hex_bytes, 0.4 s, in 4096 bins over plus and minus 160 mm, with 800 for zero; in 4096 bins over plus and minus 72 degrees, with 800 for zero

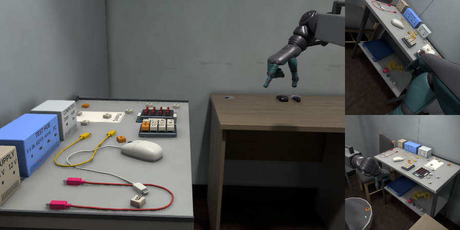R 371 214 1070, 0 100 0, -96 0 -29, 65, tips 15 -10 122, 16 103 119, 7 36 87, -9 32 80, -19 33 72. Base. Camera 350, 0 29 96, 100 -2 0

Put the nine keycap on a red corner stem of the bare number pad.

7EF80680B8008008004D48008008008008008008008008007FF8017F18078017ED8AD438800
